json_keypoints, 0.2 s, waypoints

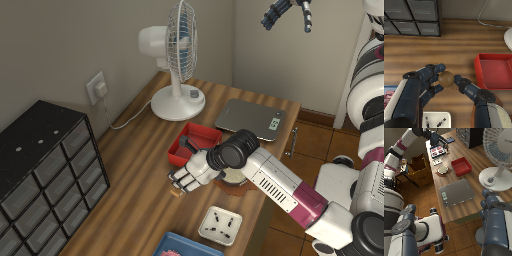R 483 -65 294, 8 78 -62, 96 -23 -16, 126, tips 0 -75 145, 23 74 147, 0 74 147, -23 74 147. L 598 526 129, 69 -2 -72, -4 -100 -1, 26, tips 0 20 144, 23 -14 144, 0 -24 147, -23 -14 144. Camera 263 1080 904, 34 -65 -68, -91 -42 -5
{"right": {"points": [473.2, -158.0, 368.8, 412.3, -48.2, 305.8, 552.7, -81.1, 282.2], "thumb": [0.0, -75.3, 145.1], "index": [23.0, 73.6, 146.7], "middle": [0.0, 73.6, 146.7], "ring": [-23.0, 73.6, 146.7]}, "left": {"points": [514.8, 527.9, 215.4, 596.9, 502.6, 128.5, 598.9, 548.4, 129.1], "thumb": [0.0, 19.5, 143.9], "index": [23.0, -13.8, 144.3], "middle": [0.0, -24.0, 146.9], "ring": [-23.0, -14.2, 144.5]}}

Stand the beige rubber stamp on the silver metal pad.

{"right": {"points": [473.1, -158.1, 368.8, 412.4, -48.3, 305.7, 552.8, -81.3, 282.2]}, "left": {"points": [484.5, 491.7, 214.4, 564.7, 465.9, 127.6, 569.0, 496.7, 128.0], "thumb": [0.0, 12.0, 141.5], "index": [23.0, -14.0, 144.4], "middle": [0.0, -10.5, 143.0], "ring": [-23.0, -14.1, 144.5]}}
